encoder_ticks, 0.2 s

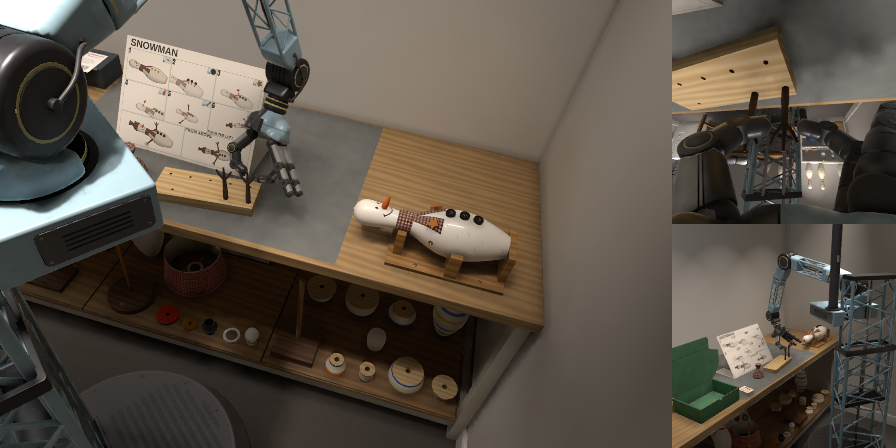R joints -33 71 -8 90 12 56 84, 520 243 102, -54 -24 -81, 41 -91 0, 32, tips 0 -29 158, 30 122 159, 0 26 160, -30 123 158. Torso joints 740. Base. Camera 23 -619 961, 48 51 -71, 79 -61 10
1675,2856,1957,3067,2181,2690,3000,32,0,-29,158,30,122,159,0,26,160,-30,123,158,740,0,0,2048

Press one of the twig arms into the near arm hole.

1675,2855,1957,3067,2181,2690,3000,32,0,-29,158,30,126,156,0,27,160,-30,126,156,740,0,0,2048
